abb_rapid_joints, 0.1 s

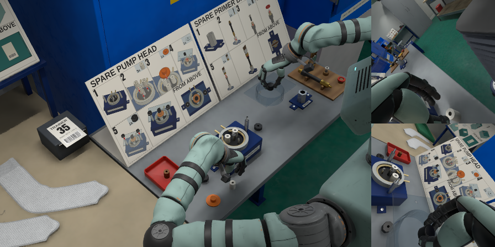R joints 94 84 -75 117 109 -60 34, 496 -198 162, 0 0 -100, 77 64 0, 14, tips 13 25 104, 20 51 105, 6 52 106. L joints 69 64 -59 121 118 -69 -9, 390 93 61, 1 1 -100, 8 100 1, 27, tips 13 -19 105, 20 -60 106, 5 -59 106. Torso joints 227. Base. Camera -151 780 1160, 51 -48 -71, -70 -71 -3
T_ROB_R: MoveAbsJ [93.6,83.5,-75.3,116.6,108.9,-59.6,33.9], vmax, fine, tool0;
T_ROB_R: g_MoveTo 14.2;
T_ROB_R: Set_thumb [12.8,25.0,104.4];
T_ROB_R: Set_index [20.0,51.3,105.4];
T_ROB_R: Set_middle [5.6,52.3,105.9];
T_ROB_L: MoveAbsJ [68.9,63.6,-58.6,121.5,118.1,-68.9,-9.1], vmax, fine, tool0;
T_ROB_L: g_MoveTo 27.4;
T_ROB_L: Set_thumb [13.0,-19.4,104.7];
T_ROB_L: Set_index [19.9,-59.6,105.9];
T_ROB_L: Set_middle [5.4,-59.2,105.7];
Set_torso [227.5];
Set_base [0.0,0.0,0.0];

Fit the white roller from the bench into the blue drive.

T_ROB_R: g_MoveTo 0.1;
T_ROB_R: Set_thumb [13.4,41.1,99.3];
T_ROB_R: Set_index [18.3,42.1,102.3];
T_ROB_R: Set_middle [5.0,45.5,102.8];
T_ROB_L: MoveAbsJ [68.3,63.4,-58.5,121.1,118.2,-68.7,-10.0], vmax, fine, tool0;
T_ROB_L: g_MoveTo 27.7;
T_ROB_L: Set_thumb [13.2,-19.1,104.7];
T_ROB_L: Set_index [19.9,-59.7,105.8];
T_ROB_L: Set_middle [5.4,-59.1,105.7];
